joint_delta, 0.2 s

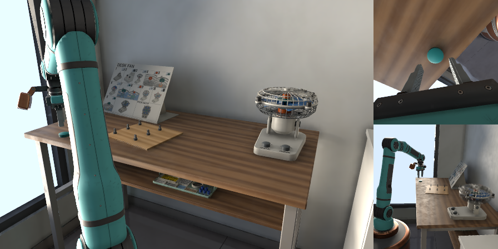R joints -39 8 104 0 68 -81, 571 414 67, 0 -1 -100, -87 -50 1, 57. Base. Camera -497 -293 441, 94 14 -32, 14 -99 0

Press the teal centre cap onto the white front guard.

R500504508501487498499 B500500500
